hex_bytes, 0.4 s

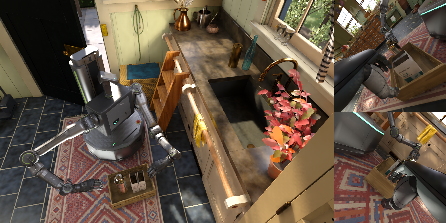R -556 1643 705, 31 95 9, 82 -32 48, 65, tips 18 14 148, 25 97 149, 5 98 149, -15 98 145, -33 104 130. L -85 1576 802, -26 94 -21, 89 32 32, 65, tips 18 -14 148, 25 -97 149, 4 -97 149, -15 -98 145, -33 -100 130. Camera 1798, 1 73 69, 100 -1 0

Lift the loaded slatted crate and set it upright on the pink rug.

7E45C872C7B08AF7CF6DA8008008008008008008008008008008008008087B88077BC8555EA8008008006CB800800800800800800800800800800800800800800800
